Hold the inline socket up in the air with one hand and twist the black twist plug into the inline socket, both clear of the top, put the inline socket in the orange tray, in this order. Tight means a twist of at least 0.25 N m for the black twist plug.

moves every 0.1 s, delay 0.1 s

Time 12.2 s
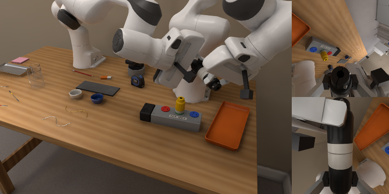C533 R550581418590538522460592504037e432547501 L555586398439577518425451456037e579488494

L500499499498498505500
L500500499498499504500
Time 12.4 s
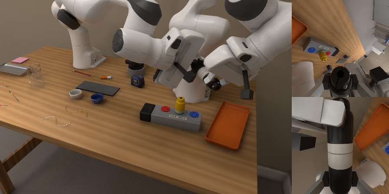C533 R550581418590538522461592504037e432547501 L555586398436575516427448456037e580488494

L500499499499499504500
L500499500499499503500
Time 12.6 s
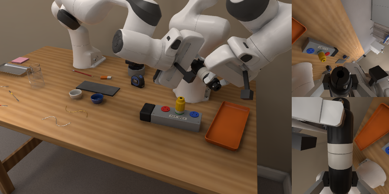C533 R550581418590537521461592504037e432547501 L555586398435574515429446456037e580489494

hold
L500499500500499502500
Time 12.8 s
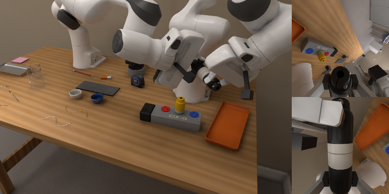C533 R550581418590537521461592504037e432547501 L555586398434573514429444456037e581489494

hold
L500499499499499502500
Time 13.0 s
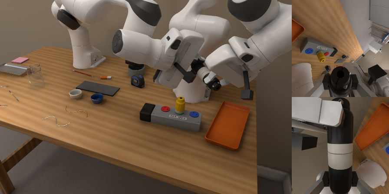C533 R550581418590537522461592504037e432547501 L555586398433573514430444456037e581489495

L500500499499499502500
L500499500499499503500
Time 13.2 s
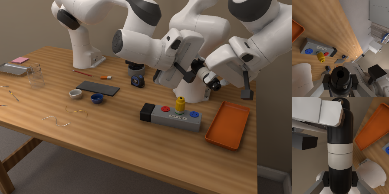C533 R550581418590537521461592504037e432547501 L555586398433573514430443456037e581489495

L500499500499499504500
hold
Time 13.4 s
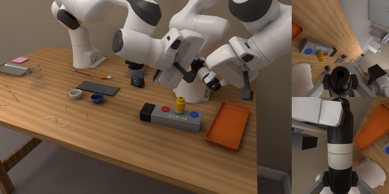C533 R550581418590538521461592504038e432547501 L555586398432572513431442456037e581489495

L500499499499498503500
hold
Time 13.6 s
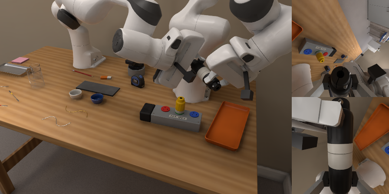C533 R550581418590538521460592504038e432547501 L555586398431571513431442456037e581489494

L500499500499499503500
L500499500499499503500
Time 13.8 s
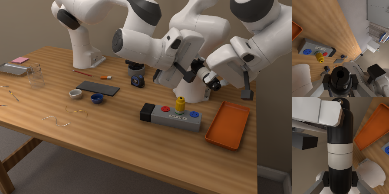C533 R550581418590538522461592504038e432547501 L555586398431571513432441456037e581489495

hold
L500500499499498503500
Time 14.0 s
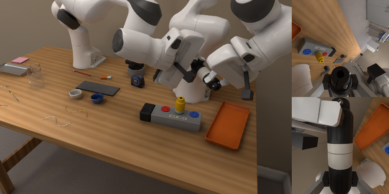C533 R550581418590538522461592504038e432547501 L555586398430570513432441456037e582489495

hold
L500499499498499503500
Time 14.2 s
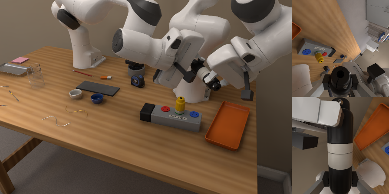C533 R550581418590538522460592504038e432547501 L555586398429570512433440456037e582489495

R501499500 L500499499498499503500
L500499500
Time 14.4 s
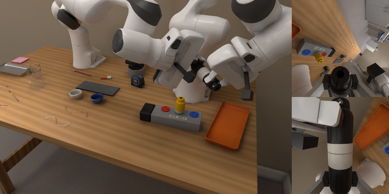C533 R550581418590538521461592503038e432547501 L554586398429569512433439457037e582489495

L500499500499498503500
L500499500498498504500
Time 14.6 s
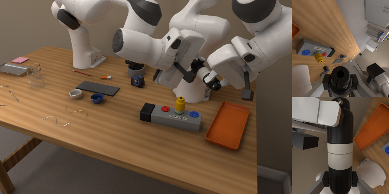C533 R550581418590538522460592504038e432547501 L555586398429569512434439457037e582489495

L500499499498498504500
L500500499498498505500
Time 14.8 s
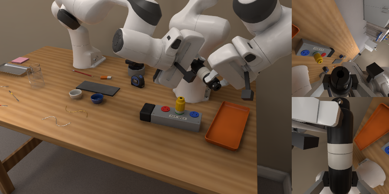C533 R550581418590538522460592504038e432547501 L555586398427568510435437457037e582489495

L500500499498498505500
L500499500498499505500
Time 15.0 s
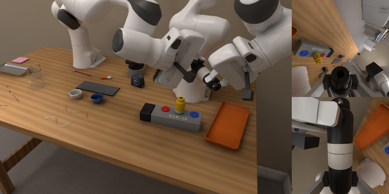C533 R550581418590538522460592504038e432547501 L555586398426566509437436457037e583489495

L500499499498499504500
L500500498
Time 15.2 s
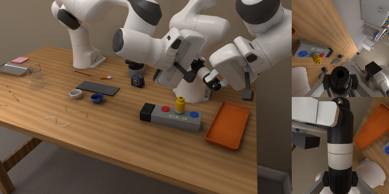C533 R550581418590538521460592504038e432547501 L554586398425565509438434458037e583489495

L501500496
L502500495
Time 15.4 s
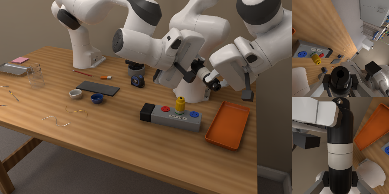C533 R550581418590538521460592504038e432547501 L554586397424565509438434458037e583489495

L503500495
hold
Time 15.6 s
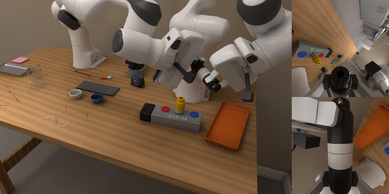C533 R550581418590538521460592504038e432548501 L554586397424565509438434458037e583489494

L503499496499498502500
hold
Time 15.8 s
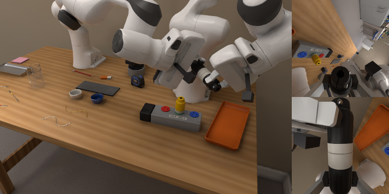C533 R550581418590538521460592504038e432548501 L554586397424564509439434458037e583489493

hold
L502499499
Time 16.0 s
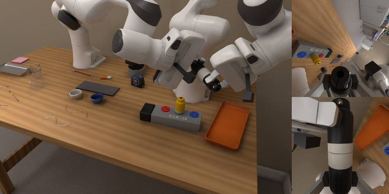C533 R550581418590538521460592504038e432548501 L554586397424564509439433457037e583489493

R501499503501499499527 L501498502
L500498501
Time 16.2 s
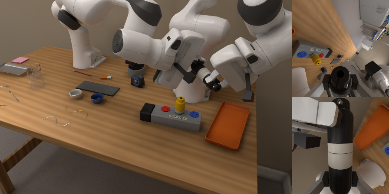C533 R550581418590538521461592504038e432548501 L555586397424564508439433457037e583489494

hold
L499500500
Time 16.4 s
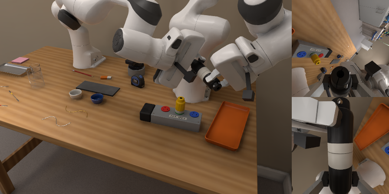C533 R550581418590538522460592504047e432548502 L555586397423564507440433457037e583489495

hold
hold
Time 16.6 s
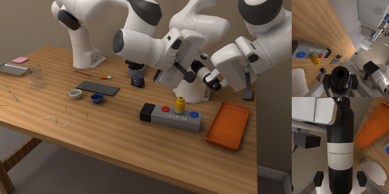C533 R550581418590537522461592504065e432548501 L554586397423563507440432457037e583490495

R498499500
R490496501
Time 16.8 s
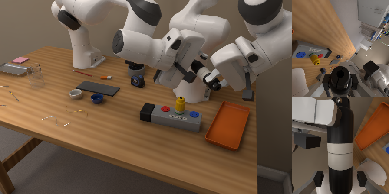C533 R550581418590537522461592504065e432548501 L554586397423563507440432457037e583490495

R480491503 L501500501500501499500
R470484509 L505502504500503497500
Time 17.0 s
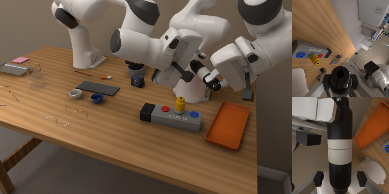C533 R547580419590537522461592505065e430546501 L554586397423563507440432457037e583490495

R465480519500500500500 L510504508499505494500
R465479526 L515507512498508491500
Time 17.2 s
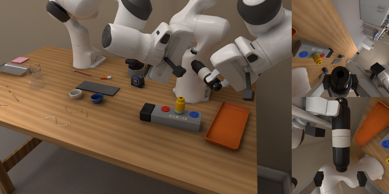C533 R542577421590537522462592505065e423539501 L555587398424565508438433459037e583490495

R470481532 L519510516498511488500
R477484532 L521511518499512486500
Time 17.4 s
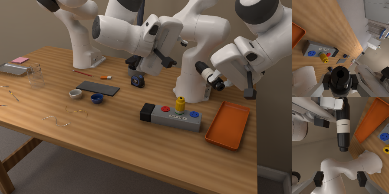C533 R533572428591536521462592505065e413530504 L560589402431572513429438466037e583490497

R483487528 L522512517498512486500
R489491520 L522514517498512486500
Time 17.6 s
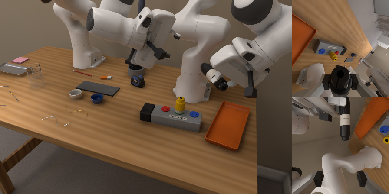C533 R529569433591536521462592505065e406522508 L563591405438577517422444471037e582490499

R493494514 L522516518498512486500
R497497507 L522518517498512486500
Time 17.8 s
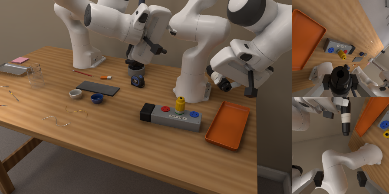C533 R526567438591537521462592505065e403518511 L569595410451585521413454482037e582490501

L522520517498512486500
R500500500 L522522518499512486500
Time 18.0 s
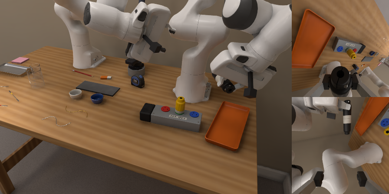C533 R526566440591537521462592505065e402516512 L574599413462589523408463492037e581490503

L522525517498511486500
L522531517498511486500
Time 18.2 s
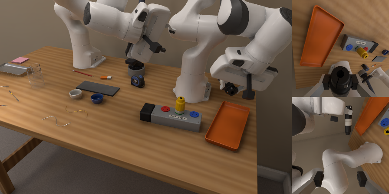C533 R526566440590537522462592505065e402516512 L579604417473593525404472501037e579490504

L521536517498512486500
L519541516498511487500
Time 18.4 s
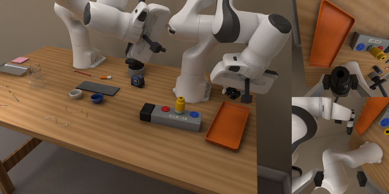C533 R526566440590537522462592505065e402516512 L584611421485596525402482509037e578489502

L517544513498509489500
L512540510499506492500
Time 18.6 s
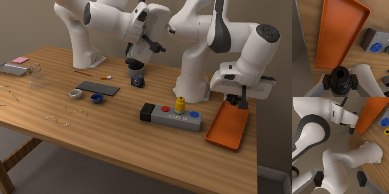C533 R526566440590537522462592505065e402516512 L588621424496597525402491517037e576488496

L507533507499504494500
L505525504499503496500
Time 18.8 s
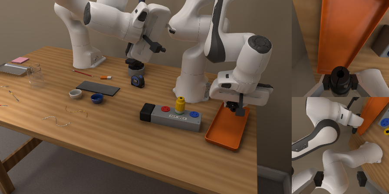C533 R526566440590537522462592505065e402516512 L590627426501597524402496521037e574486485

L503518503
L501509501
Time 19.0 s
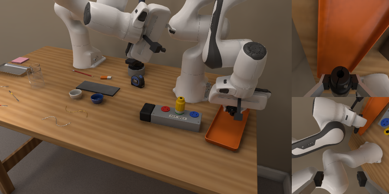C533 R526566440590537522462592505065e402516512 L591633427505597524403499523037e572487475

hold
hold
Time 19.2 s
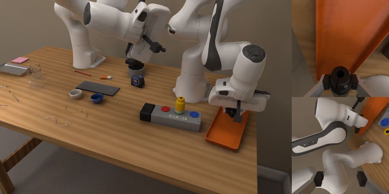C533 R526566440590537522462592505065e402516512 L591636427505597523403499523037e571487470

hold
L500509500500501499500
L500519500
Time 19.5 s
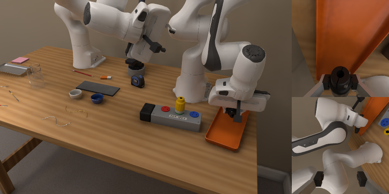C533 R526566440590537522462592505065e402516512 L591636427505597523403499523037e571487470

L500523501e489512454
R500500500 L500521500e495513461
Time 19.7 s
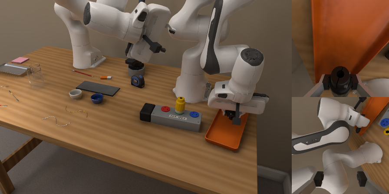C533 R526566440590537522462592505065e402516512 L591640427506597523403500524037e569489462

L500515500e500510473
L500509500e502507485
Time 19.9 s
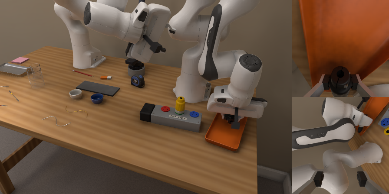C533 R526566440590537522462592505065e402516512 L591644427506597523403500524037e567491453

hold
hold
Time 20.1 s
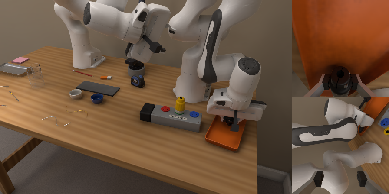C533 R526566440590537522461592505065e402516512 L591647427506597523403500524037e568493450

hold
hold
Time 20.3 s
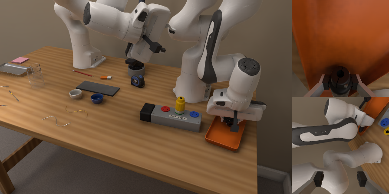C533 R526566440590537522462592505065e402516512 L591647427506597523403500524037e568493450

hold
L500501500500500500511
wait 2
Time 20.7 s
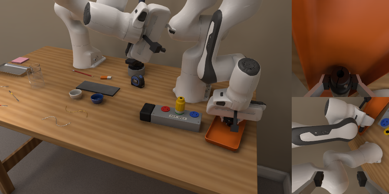C533 R526566440590537522462592505065e402516512 L591647427506597523403500524037e568493449

hold
L500498500
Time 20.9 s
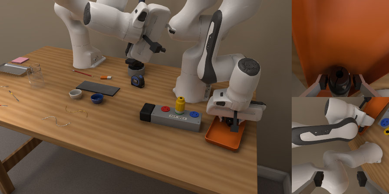C533 R526566440590537522462592505065e402516512 L591647427506597523403500524048e568493449

L500488500
L500475500
